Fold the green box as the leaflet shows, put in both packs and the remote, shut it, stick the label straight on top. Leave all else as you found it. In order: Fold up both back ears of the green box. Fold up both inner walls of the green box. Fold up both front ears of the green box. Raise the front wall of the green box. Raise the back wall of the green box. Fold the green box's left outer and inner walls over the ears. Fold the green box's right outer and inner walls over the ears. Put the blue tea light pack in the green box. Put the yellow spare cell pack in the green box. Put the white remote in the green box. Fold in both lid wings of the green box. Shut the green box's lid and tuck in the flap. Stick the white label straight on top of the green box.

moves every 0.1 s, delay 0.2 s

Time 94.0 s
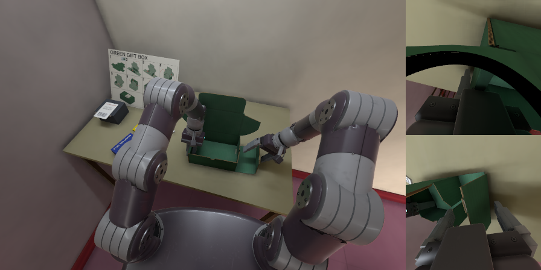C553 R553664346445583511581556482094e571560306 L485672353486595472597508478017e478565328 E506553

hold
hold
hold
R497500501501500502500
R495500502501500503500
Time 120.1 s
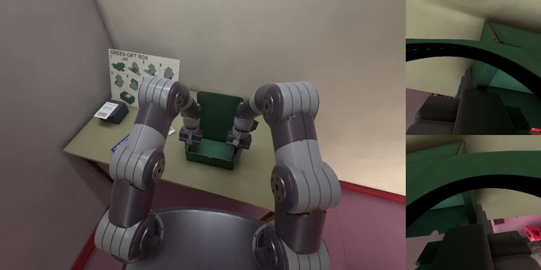C553 R533664341490593465597502477022e543560317 L484673356492597477597503478015e475564328 E506553

R500500500500500500500 L500500500500500500500
hold
R499499500
hold
hold
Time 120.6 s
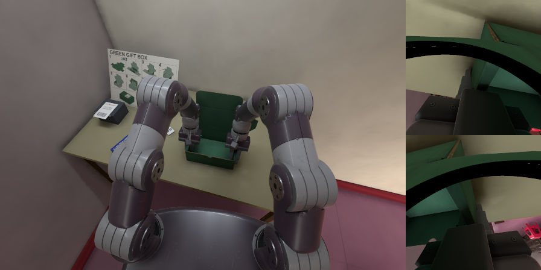C553 R533668340491593463597500476016e542561317 L483672356493597477598502478014e474563327 E506553

hold
R498499500500500502500
R498498500501500505500
R498498500502500507500
R498497501503500509500
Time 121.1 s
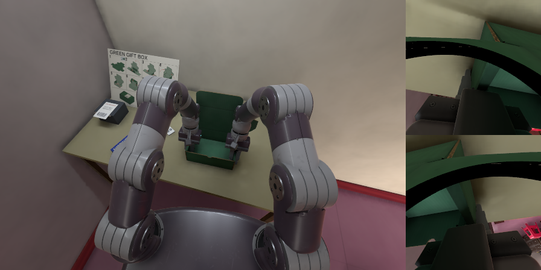C553 R533668339490593463597501477013e543561316 L483673356493597477598502478015e474563327 E506553

R498497501502500508500
R498497501501500504500
R499498501500500496500
R499498501499500491500
R498498501499500493500
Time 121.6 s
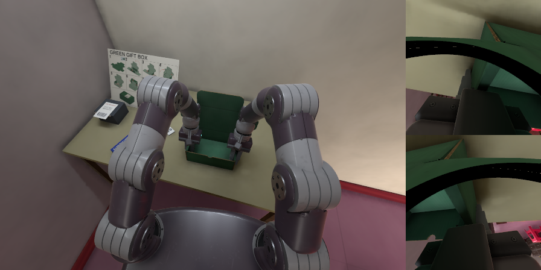C553 R533667339485592464597507477014e544560316 L483672356493597477598502478014e474563327 E506553

hold
hold
hold
R499502500500500498507
R499505499499500496500
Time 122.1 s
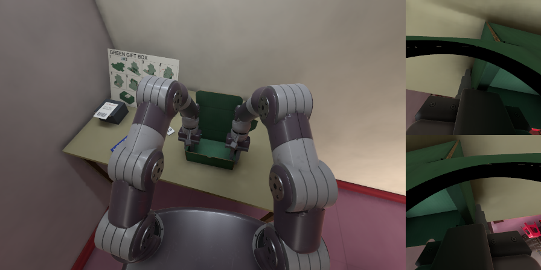C553 R533667339493592463597498477013e542561317 L483673356494597477598501478015e474563327 E506553

R500509499499500495500
R500514499499500494507
R500517499498500495507
R500516498498500495507
R500514498499500496507
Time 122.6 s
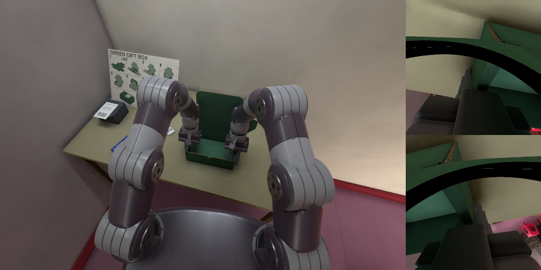C553 R534671339498592462597493477017e541563319 L483673356493597477598502478014e474564328 E506553

R501514497497500496507
R500513496495500497507
R500514496494500498500
R500514495
R500500501500500500500 L500500501500500500500
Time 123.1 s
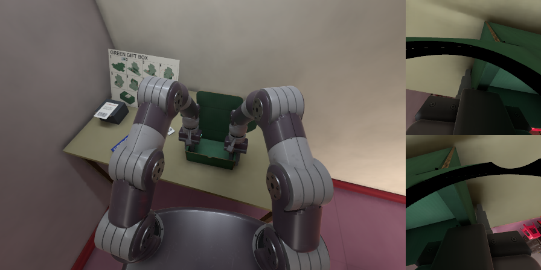C553 R535673341501594467597491476018e540563319 L483673357493597477598502478014e474564329 E506553

hold
hold
hold
hold
R500499497498501500513 L500499497500500500516
R498494496498501504500 L500492496499501500500
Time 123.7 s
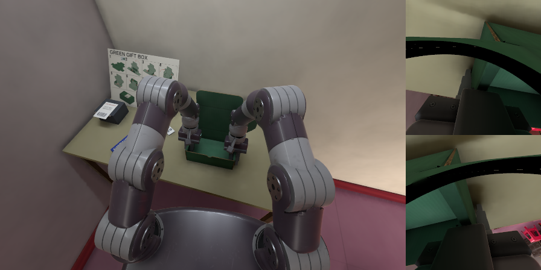C553 R534672341500595468597492476017e540562317 L483672357494597477598501478014e474564327 E506553

R496488497500501507500 L501484495498502500500
R498484502506500504500 L502479501503502499500
R501482507512500500500 L503479506509501497500
R501476508515500497500 L502473508513500497500
R501468508515500496504 L501466506512500497504
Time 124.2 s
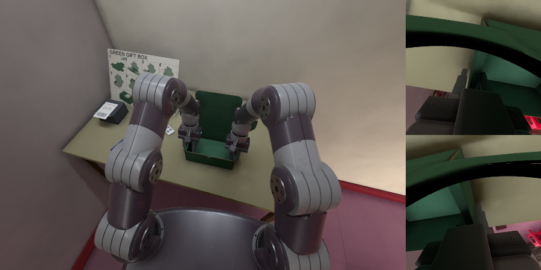C553 R533667341495597476597499476030e542556312 L484665357495598482597500475030e473558323 E506553

R501459506514500496500 L501461504511500497500
R501457504512500497500 L501463503509500498500
R501471502507500498500 L501476501506500499500
L501491500
R500499501
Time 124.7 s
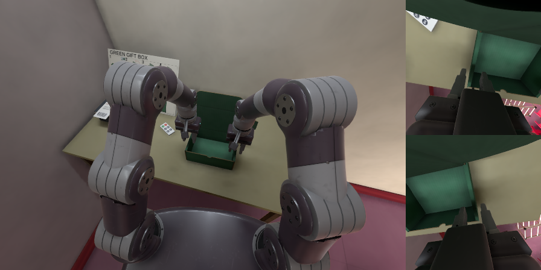C553 R534649345500600498597500475034e542543297 L484648360499600500597501476034e469545311 E506553

hold
hold
hold
hold
R500500499
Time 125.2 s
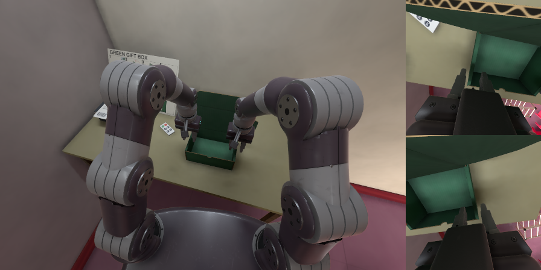C553 R534649345500600498597499475034e542543297 L485648359499600500597501476034e469545310 E506553

hold
hold
hold
R501499498 L500499498
hold
hold
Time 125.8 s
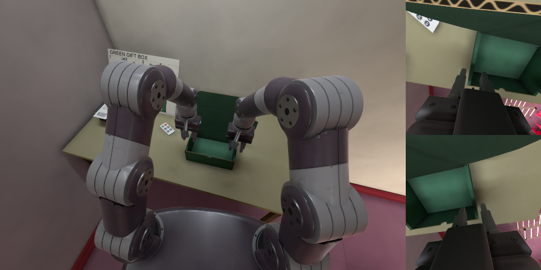C553 R534649345500600498597499475034e542543297 L485648359499600500597501476034e469545310 E506553

hold
R520496492502500499500 L478495499502503499540
R541492484504499499500 L456492499504505498540
R551489479505499499500 L444493498505506497540
R552489478504499499500 L443498499505507498520
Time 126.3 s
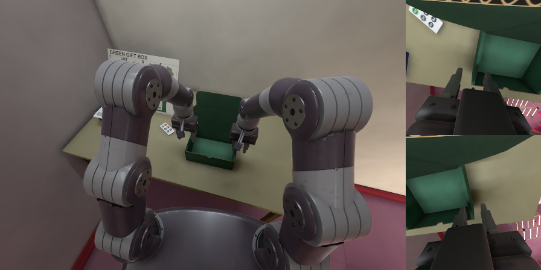C553 R542648342501600500597499476034e546541292 L476647359501600502596500472074e464543308 E506553

R552490480504500499500 L443504500504507499500
R549491482503500499500 L444508500504507499500
R531494487502500498500 L445509501505506498500
R512497493 L444510500505506498500
R502499498 L443510499505506499500
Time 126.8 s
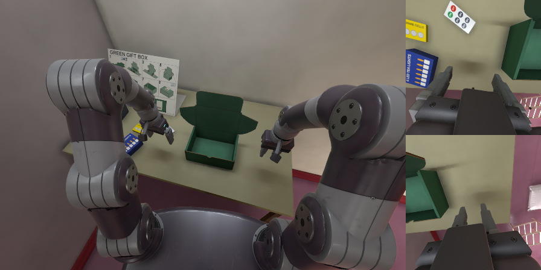C553 R565643333501600507597501476034e554536281 L447649360506599510592498460094e449542307 E506553

L443510500505507499500
L445510500505507499500
L445509500505507499500
L444509499505506499500
L447509499505506499500
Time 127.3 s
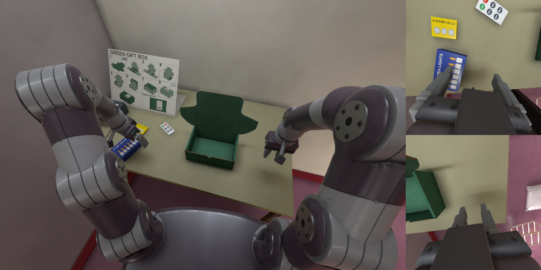C553 R566643333502600507597500477034e555536281 L419655360512598517586499449094e433547309 E506553

L467506499
L487502500501501500500
hold
hold
hold
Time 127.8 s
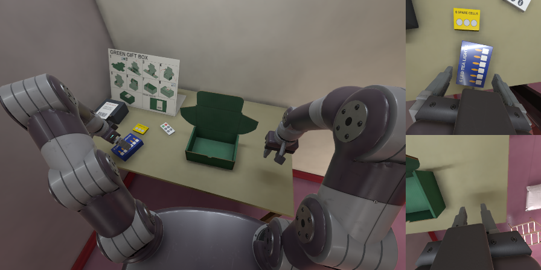C553 R566643333502600507597500476034e555536281 L405657360514597520583499444094e424552309 E506553

hold
L506514505
L511529511500501501500
L509535509
L504530504
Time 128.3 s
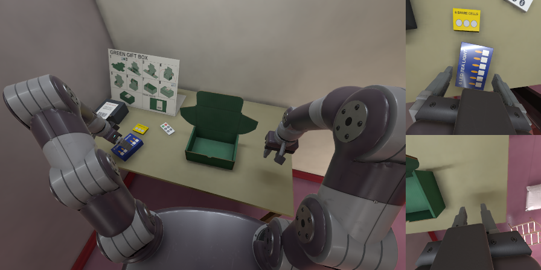C553 R566643333502600507597500476034e555536282 L407663363514597520583500444094e424555313 E506553

L501518499
hold
hold
hold
L501499500500500500496
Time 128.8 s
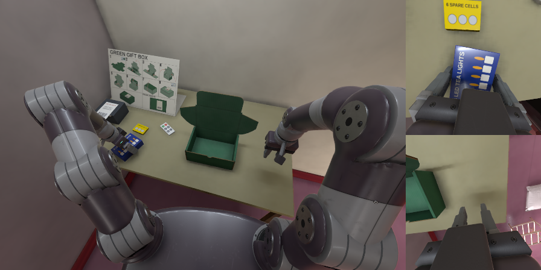C553 R566643333502600507597500476034e555536281 L407672364513597520583500444094e422561317 E506553

hold
L501499499500500500496
hold
L500499499501500500496
hold
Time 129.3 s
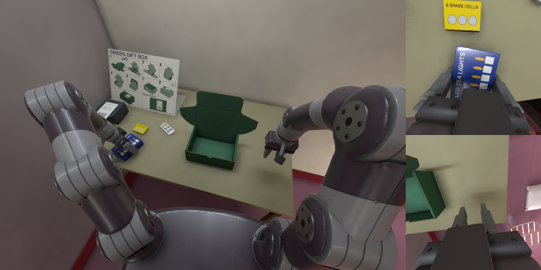C553 R566643333502600507597500476034e555536281 L408672364513597520583500444087e422561317 E506553

L500500499500500500496
L501500499
L501496499500500499496
L499478496
L496461494500500500500
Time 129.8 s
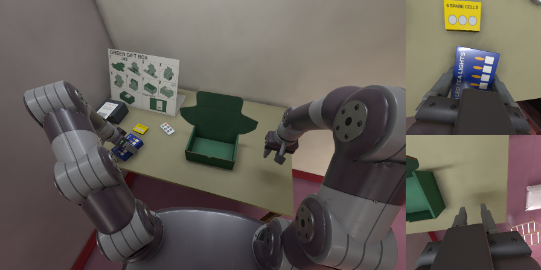C553 R566643333502600507597500476034e555536281 L408671364514597520583500444082e422560317 E506553

L497467494
L499485497
L500497499
hold
L504497499500501500500
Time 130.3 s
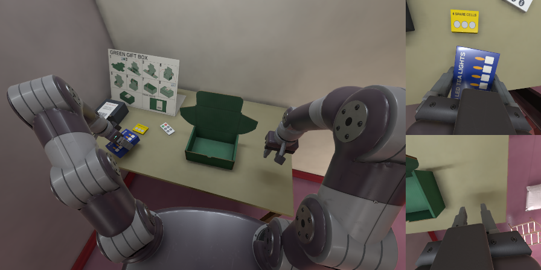C553 R566643333502600507597500476034e555536281 L406661362514597520583500444082e424554312 E506553

L523492499500508500500
L544486499500516500500
L555483499500520500500
L558482499500520500500
L557483498500520499500
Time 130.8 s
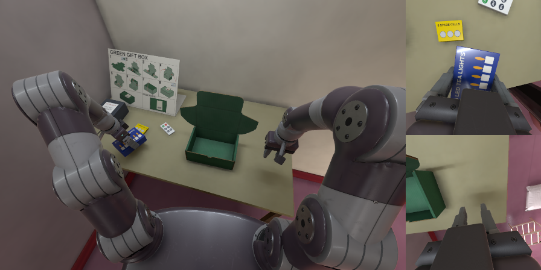C553 R566643333502600507597499476034e555536281 L421656362516597517571500430082e432549311 E506553

L557483498500521499500
L557483498500521499500
L556484498500521499500
L556486497500520499500
L557489496500520499500
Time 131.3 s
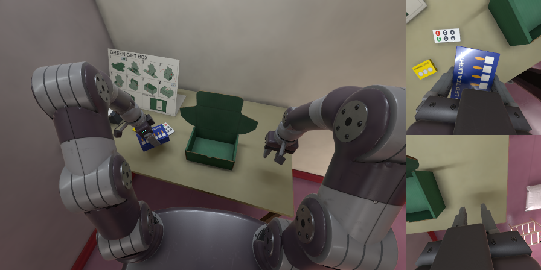C553 R566643333502600507597499476034e554536281 L450648362521597510541500409082e447544308 E506553

L558492493500520499500
L558495491500521499500
L558498489500521499500
L557499489500520499500
L558500489500520499500
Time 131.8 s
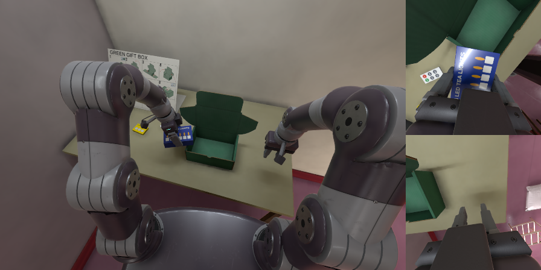C553 R566643333502600507597500476034e554536281 L479645359523597502507500400082e460543307 E506553

L558500490500520498500
L557503497500516498500
L553506503500512499500
L534505504
hold
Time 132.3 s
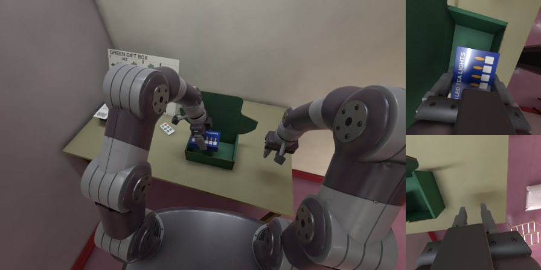C553 R566643333502600507597500476034e554536281 L508647356523597494476500403082e474547310 E506553

L501499500
hold
hold
hold
L500519501
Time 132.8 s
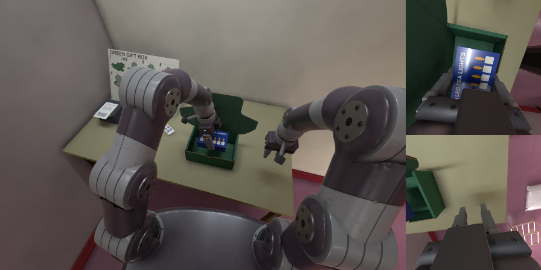C553 R566643333502600507597500476034e554536281 L511647357523597494475500403082e475548311 E506553

L500538501500501500500e508518520
Re501499503 L499549500e510523525
L499546500
L499536498
L499521498
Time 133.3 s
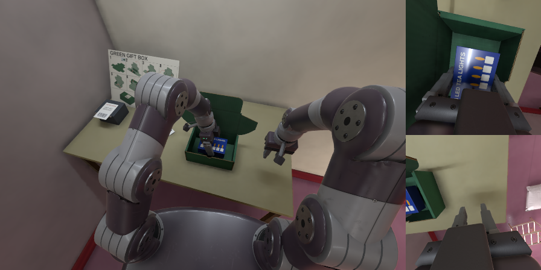C553 R566644333502600507597500476034e554537282 L511666357523597493474499403082e479558319 E506553

L499508499
L499502499
hold
hold
L499500499500500500510
